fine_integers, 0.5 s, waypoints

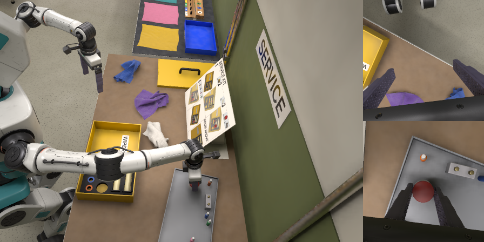R 567 -566 38, 14 -10 -99, -59 -80 0, 46. L 437 55 184, 0 0 -100, 0 100 0, 128. Base. Camera 61 -891 1131, 47 44 -77, 78 -61 13
56692,-56624,3849,29238,-9619,2524,4624,43698,5484,18359,-10,31413,-4,12800,0,0,0

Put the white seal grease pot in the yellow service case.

56524,-56517,5248,29233,-9634,2518,3790,43697,5485,18360,-11,31413,-5,12800,2,0,2
